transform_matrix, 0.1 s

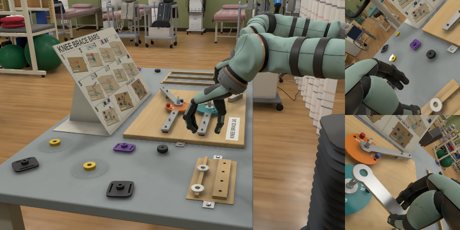R 557 -41 86, -2 -4 -100, 87 -48 0, 17, tips 13 24 104, 18 54 105, 3 54 105. L 562 397 120, 0 0 -100, -100 1 0, 38, tips 13 -14 105, 21 -64 105, 6 -65 106. Base. Camera 482 1092 432, 21 -90 -37, -98 -22 -1
right matrix: 0.484 0.875 -0.022 0.557 0.874 -0.485 -0.042 -0.041 -0.047 0.002 -0.999 0.086; gripper: 0.017; thumb: 0.013 0.024 0.104; index: 0.018 0.054 0.105; middle: 0.003 0.054 0.105
left matrix: -0.006 -1.000 0.002 0.562 -1.000 0.006 0.001 0.397 -0.001 -0.002 -1.000 0.120; gripper: 0.038; thumb: 0.013 -0.014 0.105; index: 0.021 -0.064 0.105; middle: 0.006 -0.065 0.106
base: 0.000 0.000 0.000

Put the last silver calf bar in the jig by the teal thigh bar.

right matrix: 0.475 0.880 -0.022 0.556 0.879 -0.475 -0.045 -0.040 -0.051 0.002 -0.999 0.073; gripper: 0.003; thumb: 0.014 0.035 0.101; index: 0.018 0.048 0.103; middle: 0.004 0.049 0.104
left matrix: -0.006 -1.000 0.002 0.562 -1.000 0.006 0.002 0.397 -0.002 -0.002 -1.000 0.120; index: 0.020 -0.064 0.105
